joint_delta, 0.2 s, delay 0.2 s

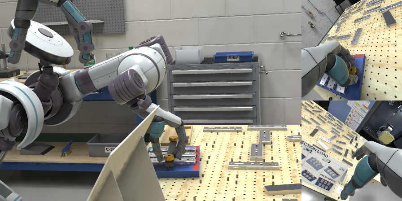R joints 32 116 32 52 112 -92 -22, 561 -810 443, 0 0 -100, 100 0 0, 119, tips 21 -14 152, 30 130 154, 6 130 155. L joints 147 -4 -96 92 83 -107 131, 660 -240 72, 0 0 -100, -77 -64 0, 36, tips 21 -29 153, 34 -86 154, 9 -86 154. Torso joints 273. Camera 944 -1650 521, -22 96 -19, 97 22 -6

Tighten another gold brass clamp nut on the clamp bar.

R501500500501500500501500t500500500i500500500m500500500 L499500499501499500497496t500496500i500502500m500503500
